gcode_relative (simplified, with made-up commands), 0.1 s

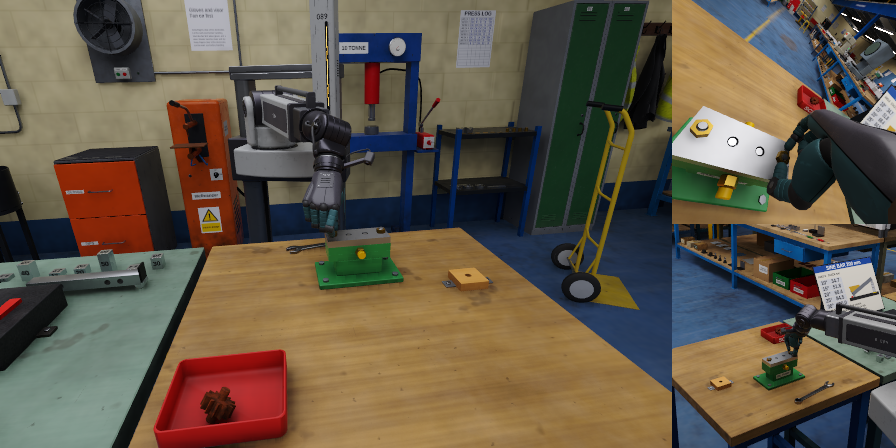R 595 292 96, -1 -1 -100, 100 1 -1, 5, tips 18 29 104, 18 65 104, 7 34 79, -8 29 71, -18 30 62. Base. Camera 1295 414 394, -92 -15 -36, -15 99 -2

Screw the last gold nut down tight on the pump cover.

G91 G1 X0.6 Y0.9 Z-0.4 A-0.1 B0.0 C11.2 S5.6
M100 (index) 0.3 0.0 1.0
M100 (middle) 0.2 -0.1 1.5
M100 (ring) 0.2 0.1 1.4
M100 (little) -0.4 0.5 1.9
